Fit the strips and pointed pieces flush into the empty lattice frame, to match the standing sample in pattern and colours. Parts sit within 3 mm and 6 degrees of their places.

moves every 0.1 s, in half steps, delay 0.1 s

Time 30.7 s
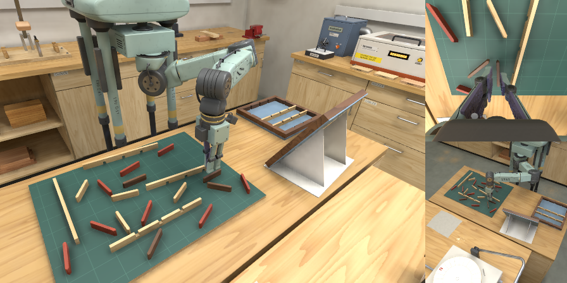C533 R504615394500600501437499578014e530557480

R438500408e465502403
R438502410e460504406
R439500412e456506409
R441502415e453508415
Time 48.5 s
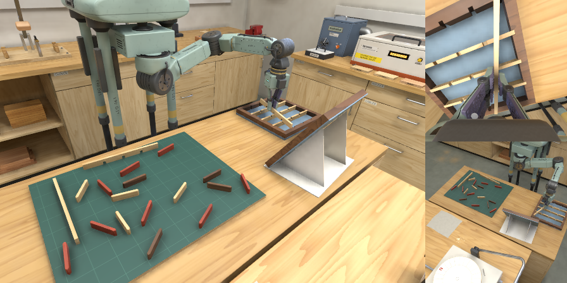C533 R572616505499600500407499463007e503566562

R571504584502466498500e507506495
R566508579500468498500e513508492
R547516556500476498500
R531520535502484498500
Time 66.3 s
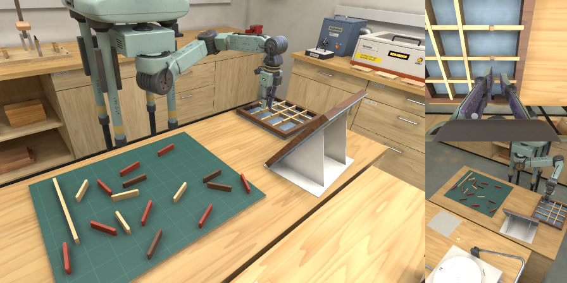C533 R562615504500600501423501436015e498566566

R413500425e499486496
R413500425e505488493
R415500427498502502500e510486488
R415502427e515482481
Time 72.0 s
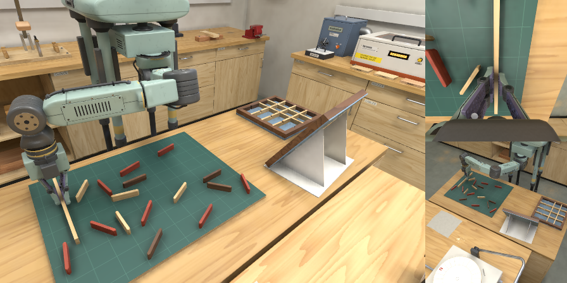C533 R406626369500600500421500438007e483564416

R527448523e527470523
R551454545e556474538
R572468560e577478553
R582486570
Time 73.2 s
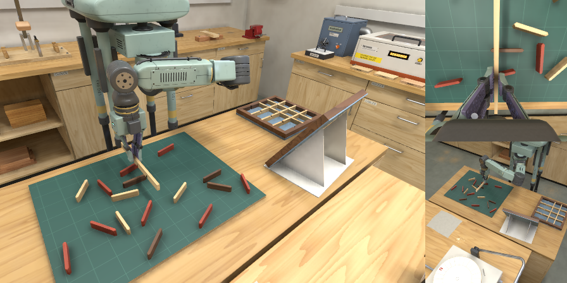C533 R449616406499600499422499438007e523563453

R587500575e547514617
R585500573
R585500572
R587500573
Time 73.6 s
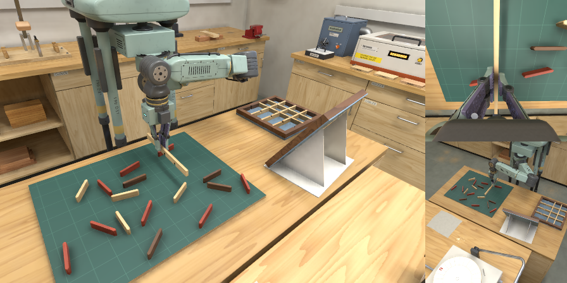C533 R467615421500600499422499438007e533566478

R587502571502498500500e509522635
R585502572e491494644
R585500572e478490645
R585498573e466490641
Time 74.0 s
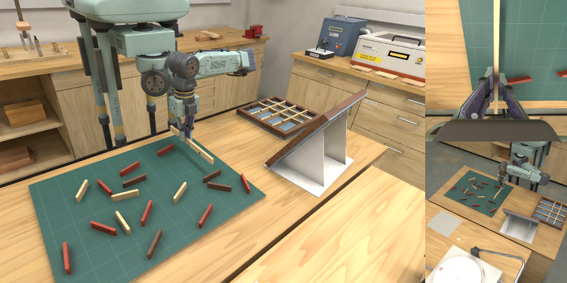C533 R484616437499600500422499437007e535570507

R587500573e456496634
R587500573e452506621
R585500573e444500610
R585500573e439498599
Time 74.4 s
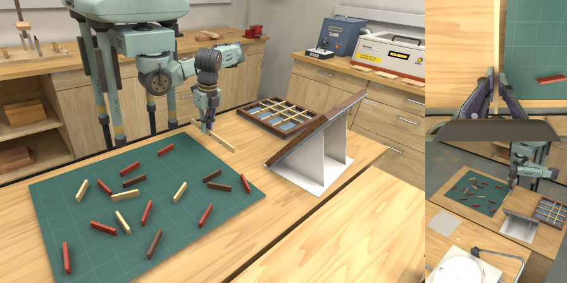C533 R502616452499600500422499437007e526571536

R587500573502498498500e434484590
R587500571e441494574
R587500571e448504561
R585500572e448494550
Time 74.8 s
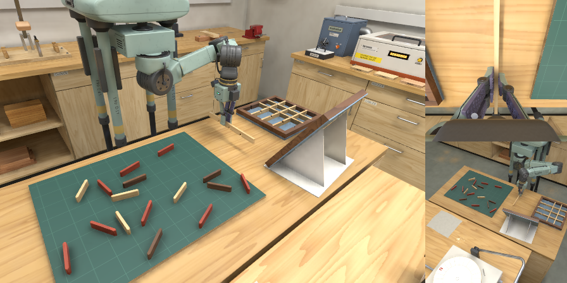C533 R520616468499600500423499437007e512570555

R587500573e451490544
R585498572e465502531
R585500572e474512525
R587500571e475494519
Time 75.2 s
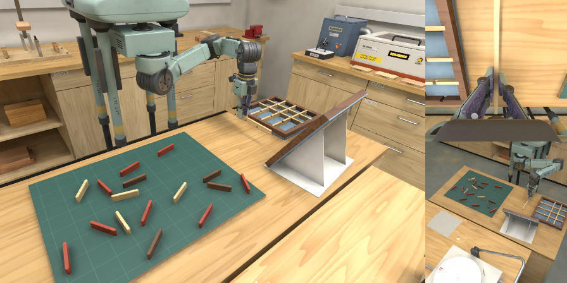C533 R538616483499600500423500437007e503570564

R584500570e478480512
R587500571502498498500e487488507
R582506568e495504505
R577510563e502510502
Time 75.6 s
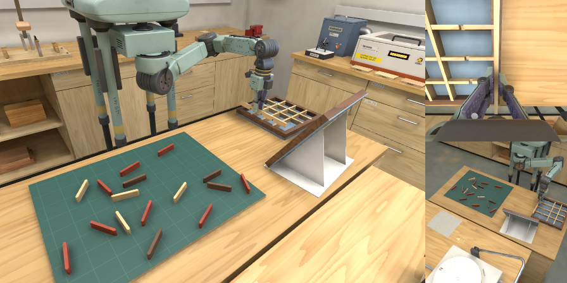C533 R556616499499600500423500436007e499568567

R555516545e506512499
R536520528e506512499
R516516511
hold
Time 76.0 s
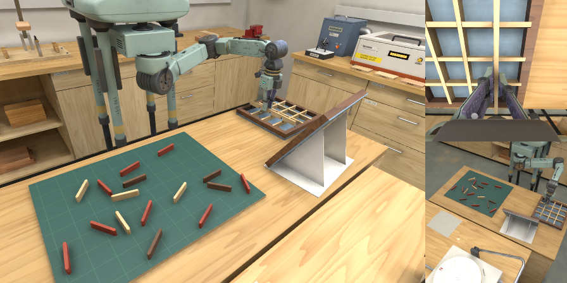C533 R566619508500600500423500436007e499571567

hold
hold
R500504498
R500506498498500500500
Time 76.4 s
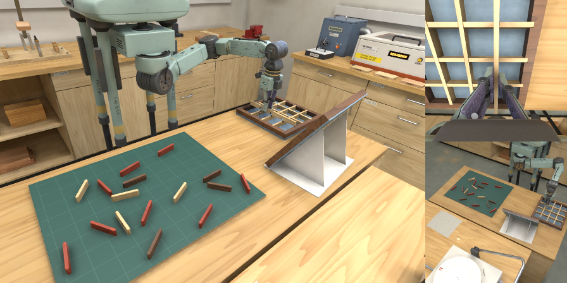C533 R566620508500600501423501436007e499571567

R500508498
R500506500
hold
R502502502
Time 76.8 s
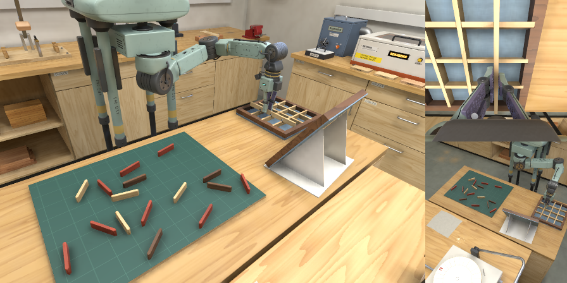C533 R566621508500600500423500436007e499572567

R500500502
R498500500
R498500498
R497500496
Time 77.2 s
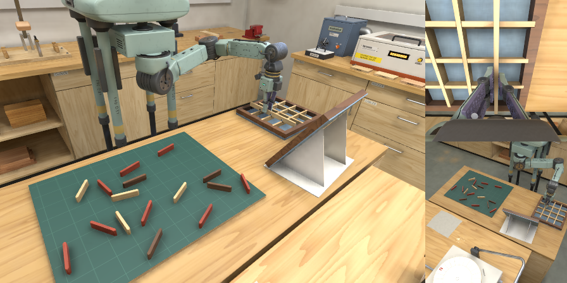C533 R566621508500600500423500436007e499573568

R502502498
hold
R502502500
hold
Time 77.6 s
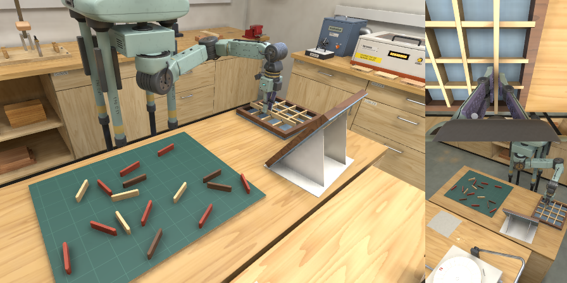C533 R566621508500600500423500436007e499573568

hold
R498502498
hold
R500502500
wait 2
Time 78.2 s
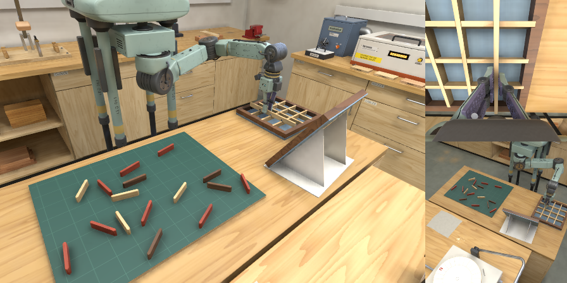C533 R566621508500600500423500436007e499573568

hold
R500506500
R500512500
R500516500
R500514500
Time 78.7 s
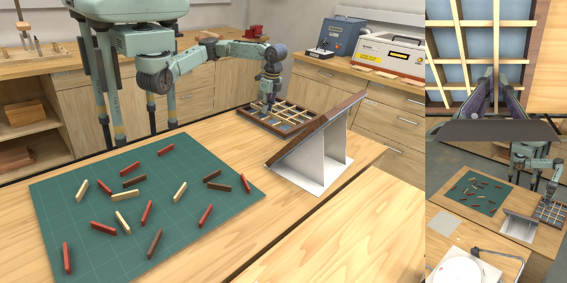C533 R566623508500600500423500436007e499574568

R500512500
R500510500
R500508498
R500504498500500500510
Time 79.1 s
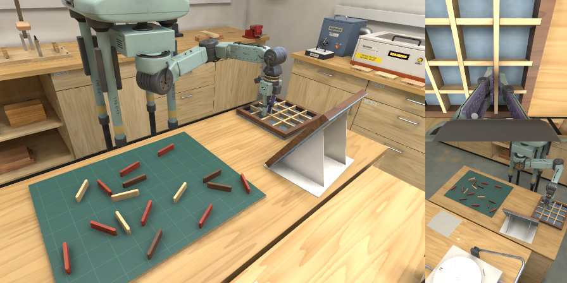C533 R566625508500600500423500436007e499575568

R500502500500500500508
hold
hold
R500496500
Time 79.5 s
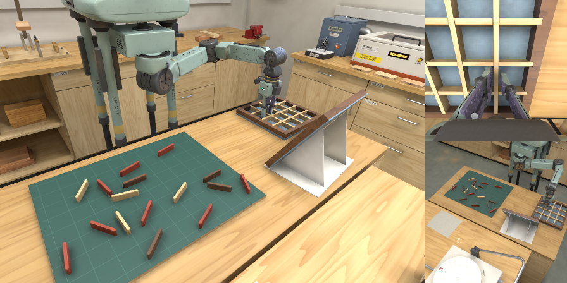C533 R566626508500600500423500436015e499576568

R500480500e498484498
R497462494e501474494
R483450473500506500500e502470491
R468450447500512500500e510472486
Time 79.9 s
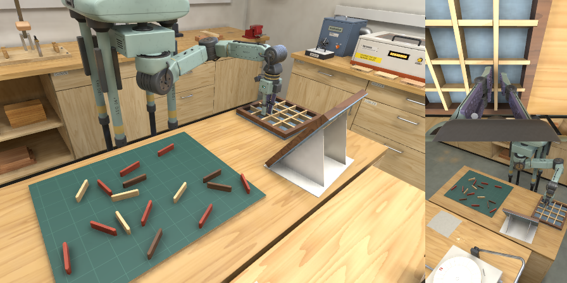C533 R566622507500600500423500436015e499573568

R453466425500518500500e517478481
R442482411500522500500e524488477
R440496408500522500500e529490472
R437500406500522502500e534490467
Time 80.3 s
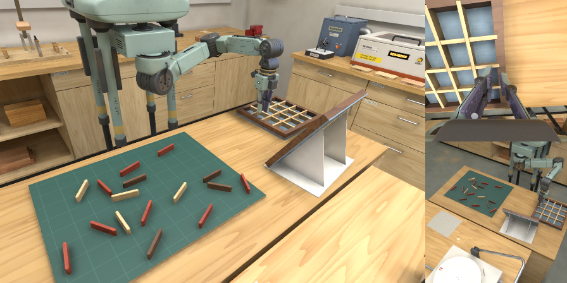C533 R557615493501600500416500445015e502568564

R438500408500522502500e538492462
R440500410498522500500e537490458
R440500408498522500500e541488449
R439500406500522502500e546486440
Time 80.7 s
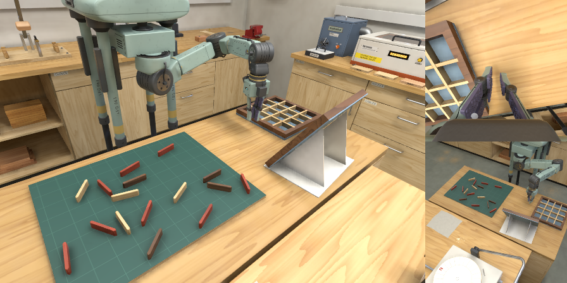C533 R544615473501600500409501459015e510566556

R439500406500522502500e547488434
R440500408498522500500e544490431
R438500408498524500500e543488425
R440500408498522500500e541488415
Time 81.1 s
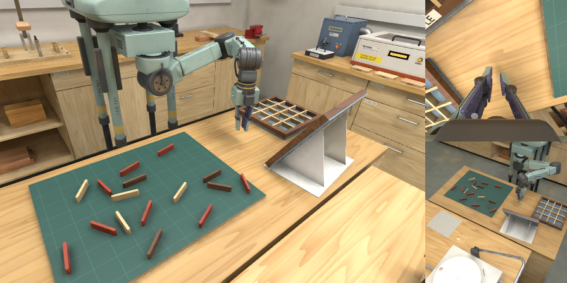C533 R532614453500600501403501475015e520563542

R442502407498522500500e536488410
R440500410500522500500e532488402
R438498408500522500500e528488399
R440500408498522500500e521490398
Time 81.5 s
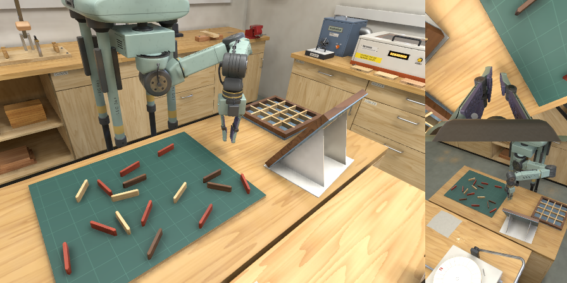C533 R519615434501600501400501491015e528560523

R439500406498522502500e516492393
R442500407498522500500e508492393
R440500408498522500500e500492392
R440500410498522500500
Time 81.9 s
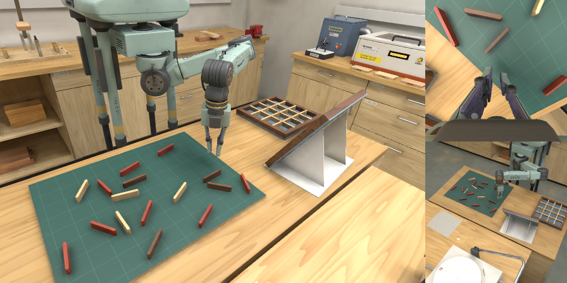C533 R506614414500600501400500507015e532557500

R438498408498522500500
R440502410500522500500e482502394
R442504411500522500500e477504399
R448506420498520500500e475508411
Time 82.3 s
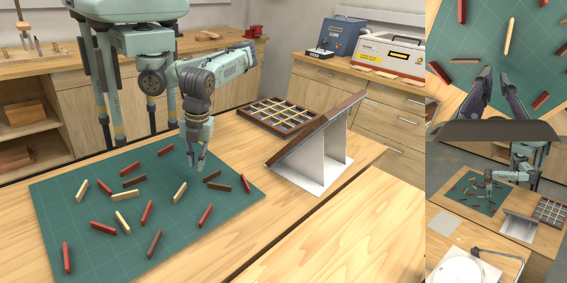C533 R493615394500600501403500524015e529557476

R462512440498514500500e480510437
R476516462498508500500e486508460
R490512481498504500500
hold
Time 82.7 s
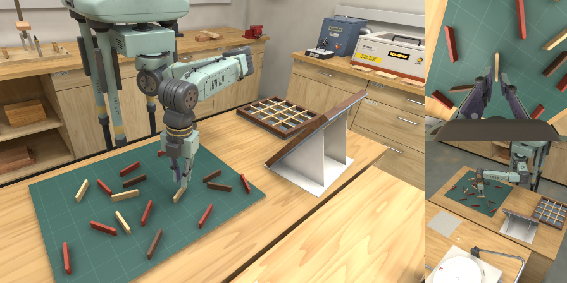C533 R485617381500600501406500534015e525559461

R500502500
hold
hold
hold
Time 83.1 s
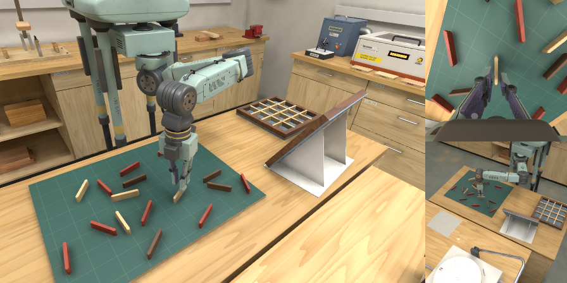C533 R485618380500600500406500535015e525559461

R500512500
R500526500
R500532500
R500526500
R500516500
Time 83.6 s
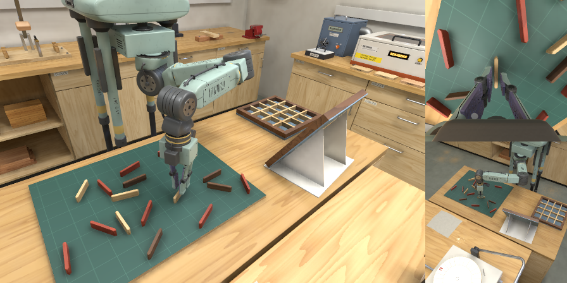C533 R484622380500600500406500535015e526561461

hold
R500502500
R500500500500500500485
hold
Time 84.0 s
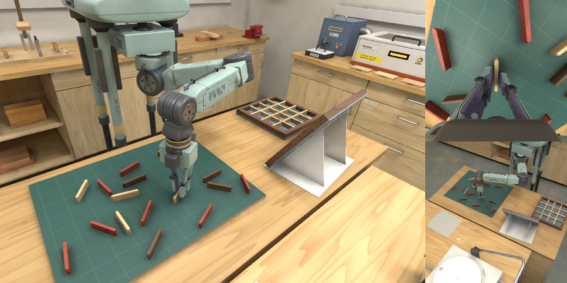C533 R484624380500600500406500535015e526563460

R500500500
hold
hold
hold
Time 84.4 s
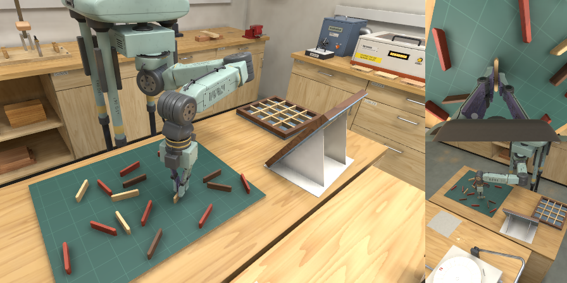C533 R485624380500600500406500535007e526563460

R500496500
R500480502
R505460505500498500500e496476511
R528452527500488500500
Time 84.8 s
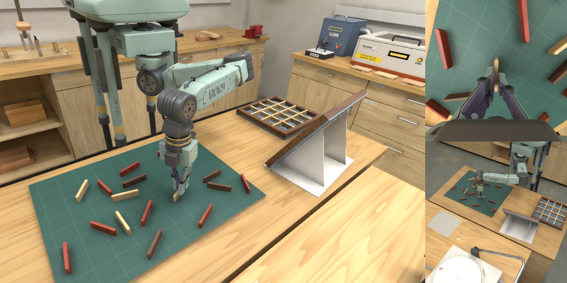C533 R485620381500600500406500534007e526560461

R554454551500478500500
R575470571500472500500e525484591
R582488578502468500500e523488599
R582498580502466500500e519494602
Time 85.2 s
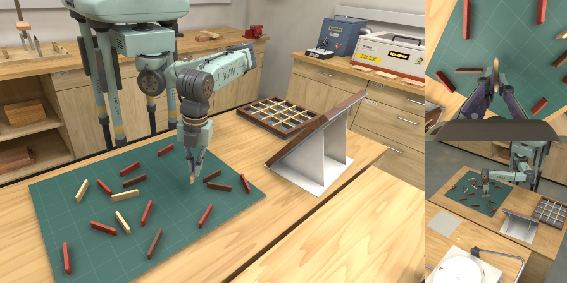C533 R496613392500600500402500519007e529557473

R582500580502466500500e513498599
R584500580502466500500e509502600
R584500580502468500500e502502597
R584500580500468500500e495500593
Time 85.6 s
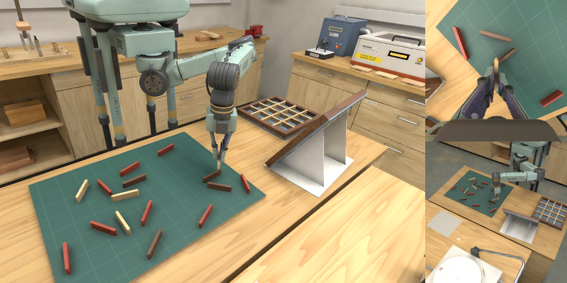C533 R514613409500600500400500494007e531557495

R584502580500468500500e490502589
R585502582502466500500e487504584
R584500580502466500500e486506576
R582500578502468500500e483502570
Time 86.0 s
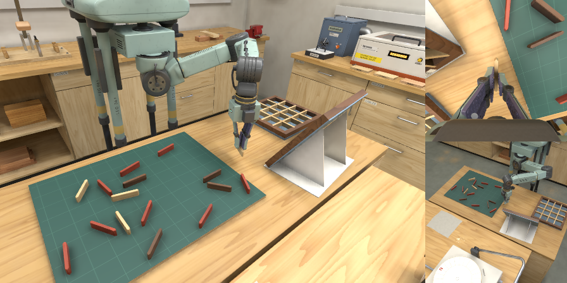C533 R534613428500600500405500467007e529558518

R582500578502468500500e480500565
R582500578500466498500e479504559
R582500578500466498500e480506555
R584500580500466500500e480504546
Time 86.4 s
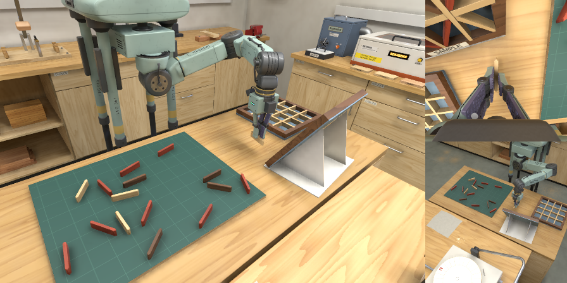C533 R549613443500600500415500448007e525559529

R585500582502468500500e483506540
R582500580502468500500e484504534
R584500580502466498500e487504527
R584500580500466498500e490502520
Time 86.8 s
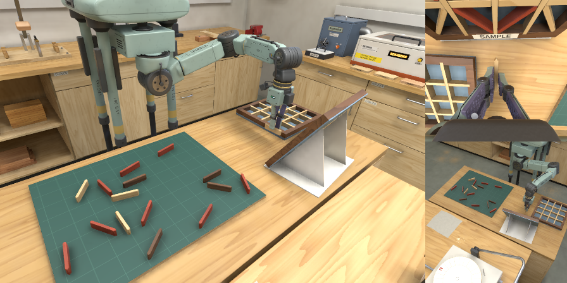C533 R566613460499600500430500429007e522560537

R582500578500468498500e493506516
R582500578502468498500e498506509
R584502580502466500500e500506502
R582500578500468500500e505506495
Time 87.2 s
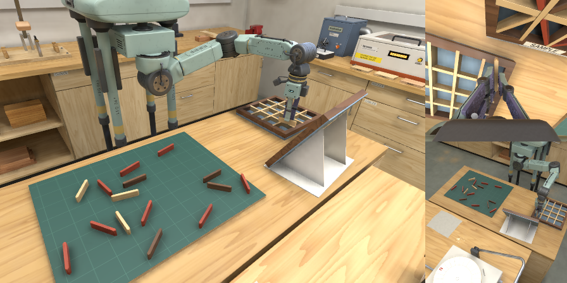C533 R584613477500600500449500414007e520561541

R582500578502468498500e510508488
R582500576502468498500e515510481
R586500577502466498500e517510472
R582504576500468498500e524516465
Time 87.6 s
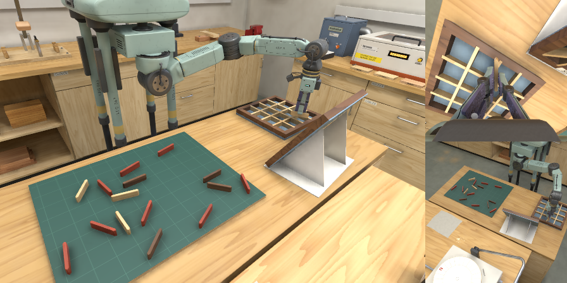C533 R601613495499600500471500404007e522563539

R574510569502470498500e524516457
R557518552502478498500
R536520530502488498500
R516514511502494498500
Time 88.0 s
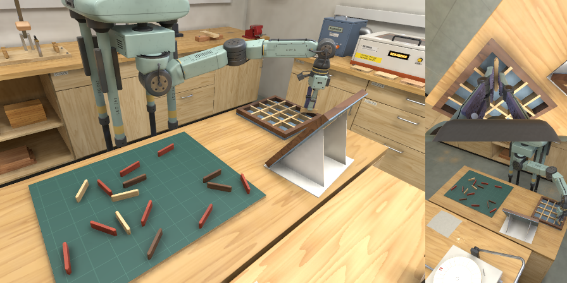C533 R614616508499600500490499401007e527567530

hold
hold
R500500500
hold
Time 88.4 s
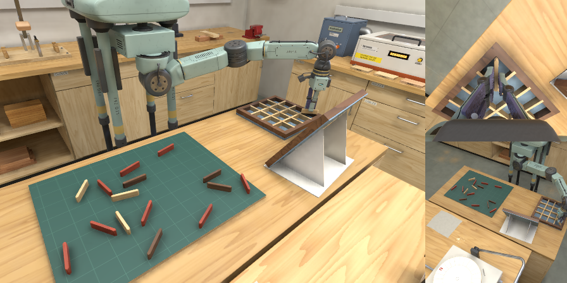C533 R616617509500600500491500400007e528568529

R500504500
R500506498
R500510500
R500510500
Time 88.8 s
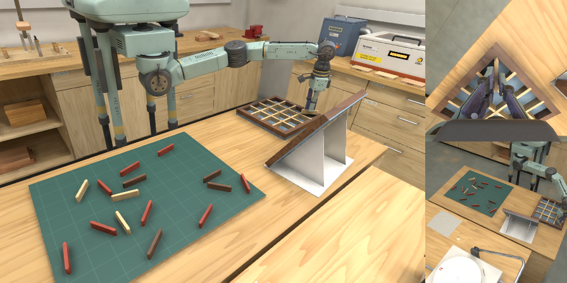C533 R616618509500600500491500400007e528569529

R500510500
R500510498
R500510498
R500510498
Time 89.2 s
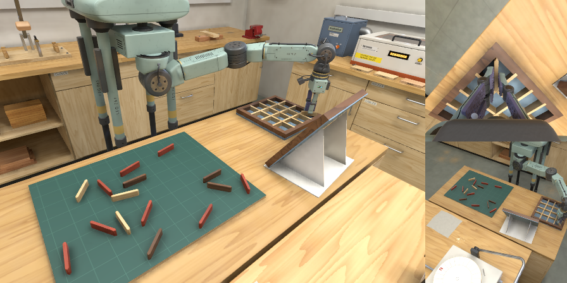C533 R616620509500600500491500400007e528570530

R500510498
R502510498
R502510500
R502510500
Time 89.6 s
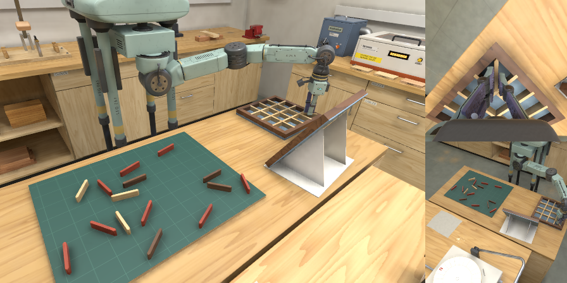C533 R616622509500600500492500400007e528571530

R500508498
hold
hold
hold
R502500500500500500510
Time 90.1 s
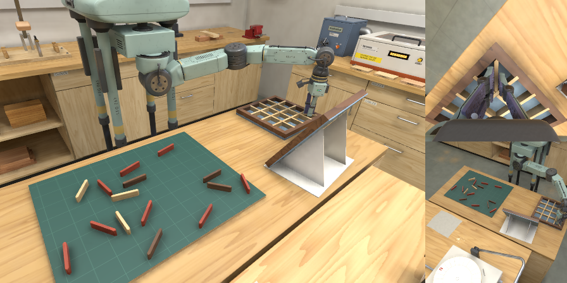C533 R616623509500600500492500400007e528571531

R502500500500500500505
R500500500
hold
R500498502
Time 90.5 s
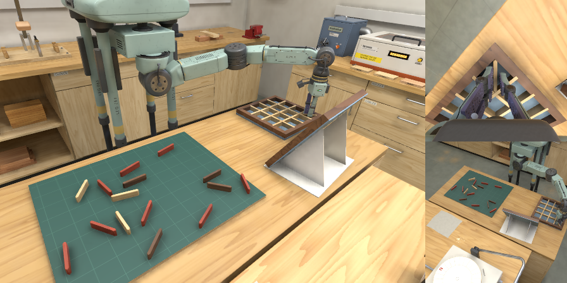C533 R616623508500600500491501400012e528571530

R500496500
R500488500
R500482500
R493476497500502500503
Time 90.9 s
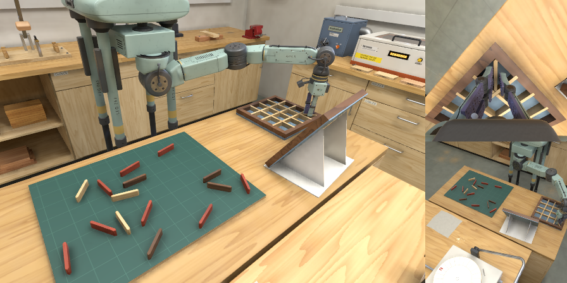C533 R616622509500600500492500400012e528570530

R482470491500506500500
R458468483500512500500e475472539
R427474471500520500500e463468562
R405484461498526500500e453474574
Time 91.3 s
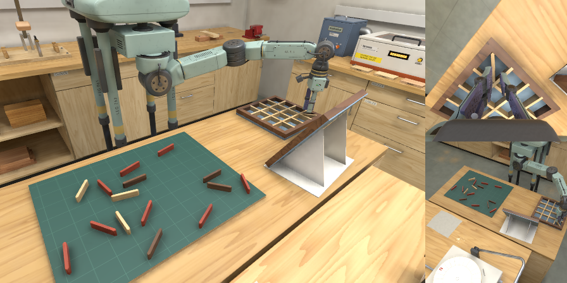C533 R612617507500600501487501401015e526567534

R398494454498528502500e455482563
R395500449498530502500e459484553
R396500444498530502500e465488541
R397500438498530502500e475492529
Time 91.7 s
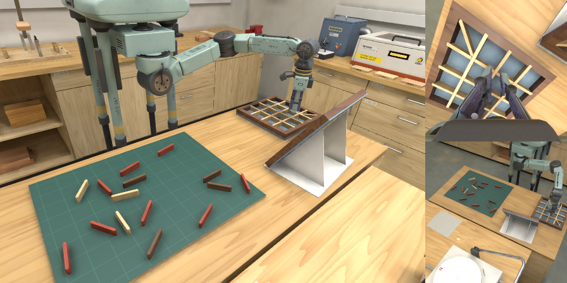C533 R591614497501600501468501405015e516562547

R402500433500530502500e483492517
R407502428500530502500e493494505
R414500423499530504500e503494493
R419500414499532504500e513494481
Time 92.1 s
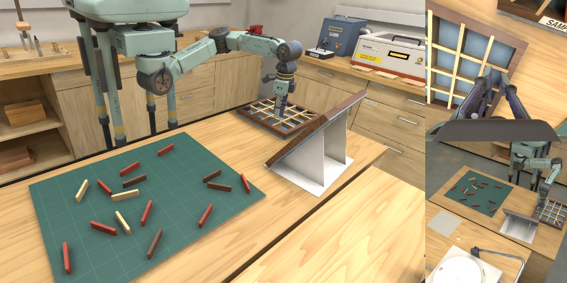C533 R568615481501600501446501416015e512560551

R426500410498530502500e523496469
R431500403498530502500e531496458
R436500400500528502500e536494444
R446500398500528500500e538494434
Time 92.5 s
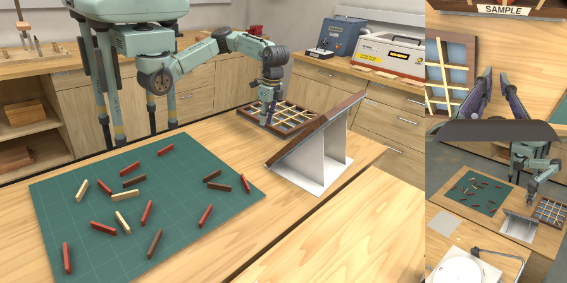C533 R555614465500600500431500428015e516559546

R452500395498528500500e539496425
R455500392498526500500e539496417
R459500390498526500500e538498409
R465500391500524500500e535500404
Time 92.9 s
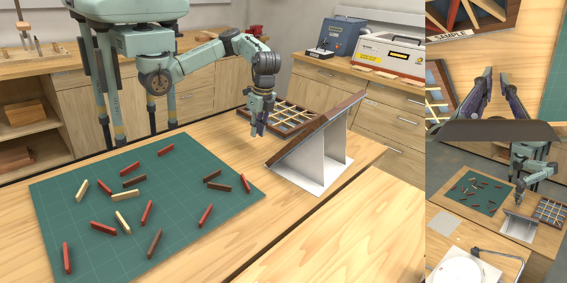C533 R545614443500600501418501443015e524557530

R467500388500524500500e529502397
R471500388498524500500e523504396
R473500387498524500500e516506393
R475502391498524500500e511510394
